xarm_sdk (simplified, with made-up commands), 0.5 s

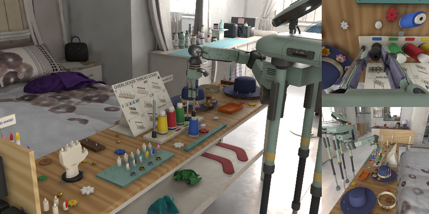R 679 105 185, 0 0 -100, -30 95 0, 32. Base. Camera -815 1465 786, 76 -57 -32, -60 -80 0
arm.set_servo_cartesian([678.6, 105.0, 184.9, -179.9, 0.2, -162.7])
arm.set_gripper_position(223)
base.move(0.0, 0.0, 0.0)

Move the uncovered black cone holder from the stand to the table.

arm.set_servo_cartesian([623.8, 33.3, 73.8, -180.1, -0.2, -162.7])
arm.set_gripper_position(198)
